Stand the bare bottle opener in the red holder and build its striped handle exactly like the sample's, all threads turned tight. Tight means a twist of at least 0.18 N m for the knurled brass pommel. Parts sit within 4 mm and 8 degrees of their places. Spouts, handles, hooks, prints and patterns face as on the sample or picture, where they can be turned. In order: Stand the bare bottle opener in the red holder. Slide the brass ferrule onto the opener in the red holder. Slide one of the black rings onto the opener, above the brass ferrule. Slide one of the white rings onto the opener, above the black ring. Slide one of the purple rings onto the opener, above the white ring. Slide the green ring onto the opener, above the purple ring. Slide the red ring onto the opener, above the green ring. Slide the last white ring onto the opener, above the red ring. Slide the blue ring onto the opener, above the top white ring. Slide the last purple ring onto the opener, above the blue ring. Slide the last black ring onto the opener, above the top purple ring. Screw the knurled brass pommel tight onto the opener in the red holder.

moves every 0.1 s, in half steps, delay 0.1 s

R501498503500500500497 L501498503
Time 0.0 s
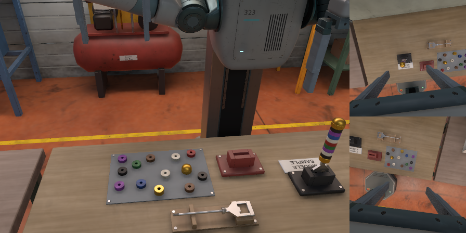C536 R468563414500600500401500487128e417535469 L586575379500600500401500487128e660521419

R505502498501502498500 L505492504
R512510492503508497493 L510482507
R523524482507516494500e507504475 L516476509
R534540471512526492491e510508461 L519474511
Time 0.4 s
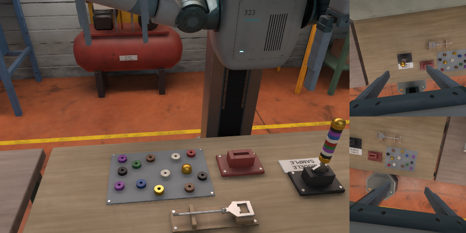C536 R469565413501600501400501490118e417535468 L587573380500600500401500487128e660521419

R545552461516532489500 L521474511
R550560454516536487492 L523476512
R551562452517538486500 L525478513
R551562452515540485492 L527480514
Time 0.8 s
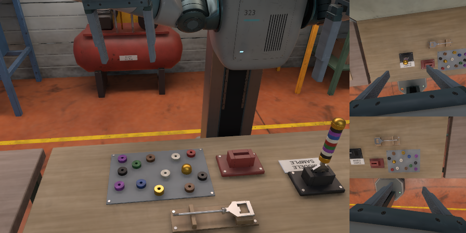C536 R477574406509599510401508510101e419536462 L590569381500600500401500487128e663519421

R552560451515540485500 L527480514
R553560449514540487491 L529482515
R553560449516540487500 L530484515
R553562449517540486492 L532486516
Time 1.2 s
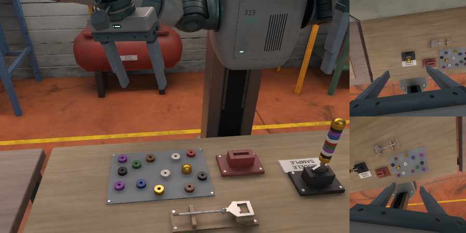C536 R486585397520596517407514535084e422536454 L595566383500600500401500487128e667518423

R555560449517538486500 L531488518
R553560449515538485492 L532488516
R553560449514538487500 L532490516
R553560449514540487491 L532490516
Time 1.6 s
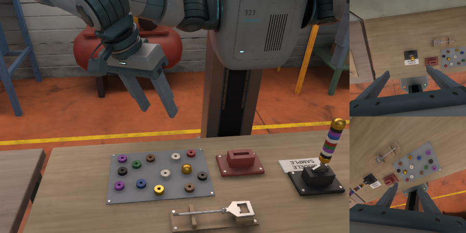C536 R495596387533592521419516557068e426537446 L600564386500600500401500487128e672517426

R553560449517540486500e521532452 L532492516
R552558446515540485492 L532494516e524496515
R552560446515540485500 L530494515
R552558444514540487492 L530494515
